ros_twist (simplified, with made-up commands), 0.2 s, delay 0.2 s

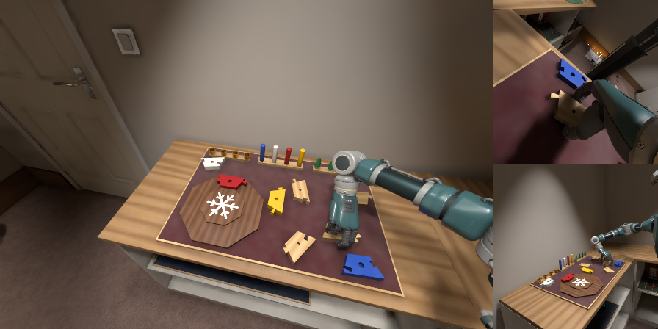R 438 -275 36, 1 0 -100, -100 8 -1, 63, tips 15 6 125, 24 85 126, 6 84 125, -10 40 66, -21 39 60. Base. Camera 135 0 608, 72 4 -70, 5 -100 0

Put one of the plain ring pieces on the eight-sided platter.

twist: {linear: {x: 0.000, y: -0.001, z: -0.005}, angular: {x: 0.00, y: 0.00, z: 0.00}}
gripper: {position: 0.053}
thumb: {thumb_x: 0.000, thumb_y: 0.007, thumb_z: 0.000}
index: {index_x: 0.000, index_y: -0.016, index_z: 0.000}
middle: {middle_x: 0.000, middle_y: -0.013, middle_z: 0.000}
ring: {ring_x: 0.000, ring_y: 0.000, ring_z: 0.000}
little: {little_x: 0.000, little_y: 0.000, little_z: 0.000}
cmd_vel: {linear: {x: 0.000, y: 0.000}, angular: {z: 0.00}}
